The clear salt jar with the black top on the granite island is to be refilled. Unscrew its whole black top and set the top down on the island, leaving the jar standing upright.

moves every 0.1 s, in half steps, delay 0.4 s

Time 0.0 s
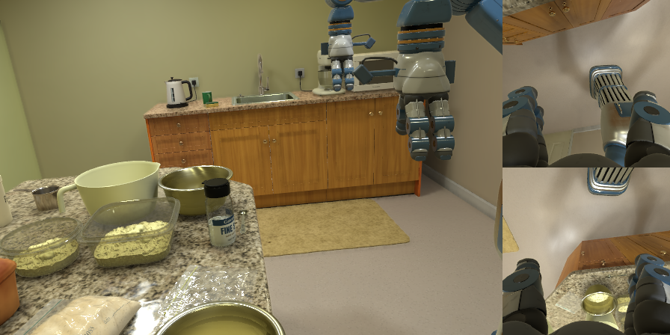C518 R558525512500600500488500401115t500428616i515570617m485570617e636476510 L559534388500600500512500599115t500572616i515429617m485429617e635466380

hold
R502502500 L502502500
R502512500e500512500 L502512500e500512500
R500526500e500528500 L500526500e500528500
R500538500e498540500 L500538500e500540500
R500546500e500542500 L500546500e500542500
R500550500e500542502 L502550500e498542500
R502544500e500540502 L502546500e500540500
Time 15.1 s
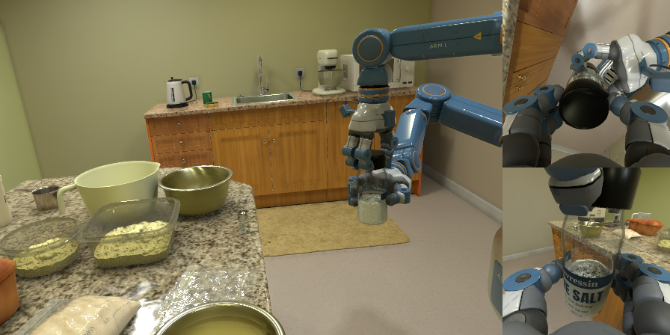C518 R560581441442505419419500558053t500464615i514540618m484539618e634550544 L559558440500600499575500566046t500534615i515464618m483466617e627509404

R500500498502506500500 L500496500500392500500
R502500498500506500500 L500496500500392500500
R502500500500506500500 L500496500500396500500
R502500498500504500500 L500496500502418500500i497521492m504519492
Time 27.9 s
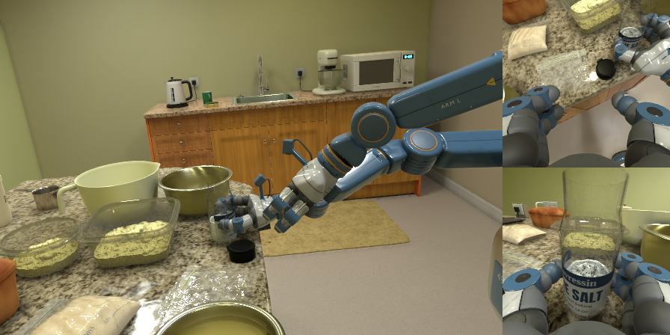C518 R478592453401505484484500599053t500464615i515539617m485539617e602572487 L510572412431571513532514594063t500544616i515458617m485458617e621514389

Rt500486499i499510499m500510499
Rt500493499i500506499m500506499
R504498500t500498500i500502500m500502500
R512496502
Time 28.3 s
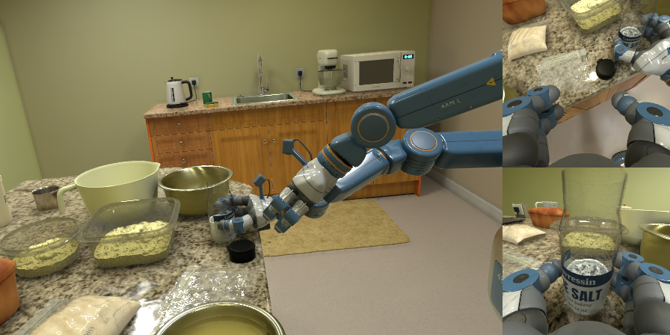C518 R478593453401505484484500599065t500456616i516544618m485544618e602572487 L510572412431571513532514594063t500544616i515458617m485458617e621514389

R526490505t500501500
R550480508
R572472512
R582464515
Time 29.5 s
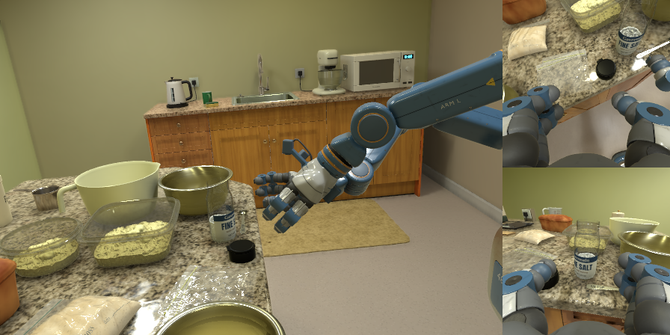C518 R505580457401505484484500599076t500450616i515549618m485549618e613545510 L510572412431571513532514594063t500544616i515458617m485458617e621514389

hold
hold
hold
hold
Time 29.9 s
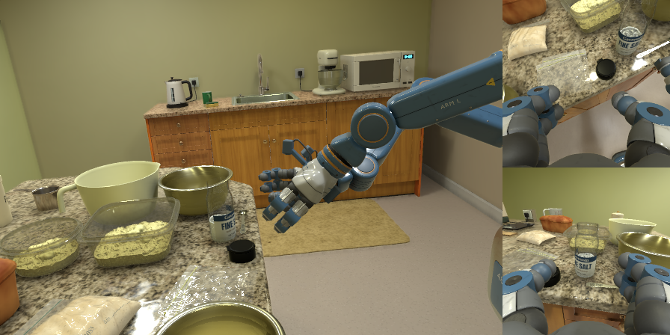C518 R506579457401505484484500599076t500450616i515549618m485549618e614543511 L510572412431571513532514594063t500544616i515458617m485458617e621514389

hold
hold
hold
hold
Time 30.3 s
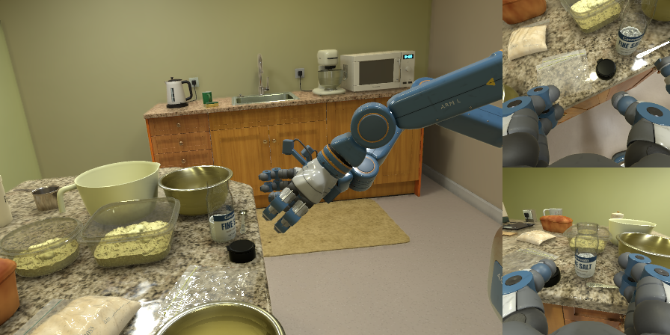C518 R506579457401505484484500599076t500450616i515549618m485549618e614543511 L510572412431571513532514594063t500544616i515458617m485458617e621514389

hold
hold
hold
hold
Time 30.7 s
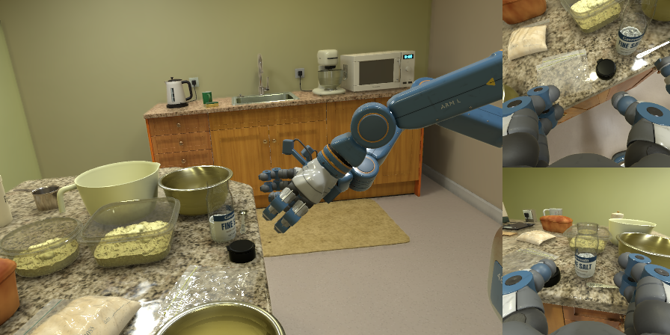C518 R506579457401505484484500599076t500450616i515549618m485549618e614543511 L510572412431571513532514594063t500544616i515458617m485458617e621514389

done
